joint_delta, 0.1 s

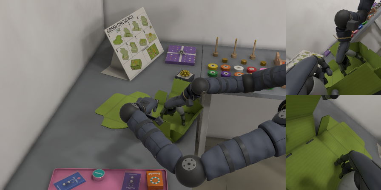R joints 52 16 -61 98 24 -85 52, 562 2 15, 1 1 -100, 98 19 1, 61, tips 13 -6 124, 14 96 126, 6 44 73, -10 41 65, -21 39 58. L joints 63 44 -58 77 124 -65 -71, 587 143 117, 9 -43 -90, -5 90 -44, 20, tips 16 -22 106, 17 -71 106, 6 -44 72, -9 -40 64, -21 -39 57. Torso joints 577. Base. Camera 40 1174 962, 42 -73 -54, -87 -50 1

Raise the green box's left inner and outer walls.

R491501493489496513498498t502503501i501501500m500500499r500500500l501500499 L509471482502492530520494t500495499i501503500m500500497r500500497l501500497 B500500500
